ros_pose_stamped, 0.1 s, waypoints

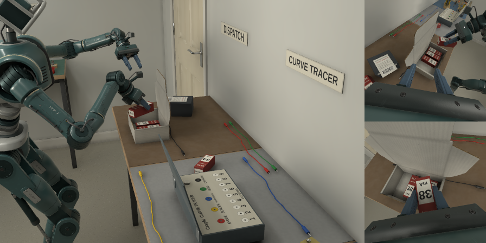R 535 -91 165, 57 33 -75, 50 -87 0, 37. L 545 189 274, 27 -72 -64, -94 -35 0, 46. Base. Camera 287 -1773 785, 22 90 -38, 97 -25 -3
right_pose: {position: {x: 0.5354, y: -0.0909, z: 0.1649}, orientation: {x: -0.904, y: -0.243, z: -0.340, w: 0.089}}
right_gripper: {position: 0.0374}
left_pose: {position: {x: 0.5447, y: 0.1891, z: 0.2737}, orientation: {x: 0.744, y: -0.518, z: 0.346, w: 0.241}}
left_gripper: {position: 0.0464}
base: {forward: 0.0000, left: 0.0000, turn_left: 0.000}

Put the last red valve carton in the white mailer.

right_pose: {position: {x: 0.5323, y: -0.0452, z: 0.1755}, orientation: {x: -0.921, y: -0.170, z: -0.345, w: 0.067}}
right_gripper: {position: 0.0354}
left_pose: {position: {x: 0.5445, y: 0.1892, z: 0.2737}, orientation: {x: 0.745, y: -0.516, z: 0.346, w: 0.241}}
base: {forward: -0.0002, left: -0.0003, turn_left: 0.000}
